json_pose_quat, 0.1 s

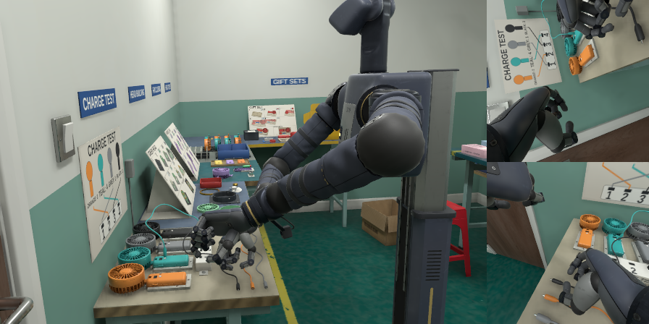R 436 183 35, -9 53 -85, 100 8 -5, 7, tips 18 31 106, 18 63 108, 6 43 74, -10 40 66, -22 39 59. L 507 338 143, 56 60 -57, -73 69 0, 11, tips 17 -28 106, 18 -66 108, 6 -43 74, -10 -40 66, -21 -39 60. Base. Camera 397 1113 521, 1 -98 -21, -100 -1 -3
{"right": {"position": [0.436, 0.183, 0.035], "rotation": [0.221, -0.658, -0.699, -0.169], "gripper": 0.007, "thumb": [0.018, 0.031, 0.106], "index": [0.018, 0.063, 0.108], "middle": [0.006, 0.043, 0.074], "ring": [-0.010, 0.040, 0.066], "little": [-0.022, 0.039, 0.059]}, "left": {"position": [0.507, 0.338, 0.143], "rotation": [0.423, -0.350, 0.815, 0.185], "gripper": 0.011, "thumb": [0.017, -0.028, 0.106], "index": [0.018, -0.066, 0.108], "middle": [0.006, -0.043, 0.074], "ring": [-0.010, -0.040, 0.066], "little": [-0.021, -0.039, 0.060]}, "base": [0.000, 0.000, 0.000]}

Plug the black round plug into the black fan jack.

{"right": {"position": [0.435, 0.201, 0.018], "rotation": [0.242, -0.667, -0.689, -0.147], "index": [0.017, 0.062, 0.108], "middle": [0.006, 0.044, 0.074], "ring": [-0.010, 0.041, 0.066], "little": [-0.021, 0.039, 0.059]}, "left": {"index": [0.017, -0.065, 0.107], "little": [-0.021, -0.039, 0.059]}}
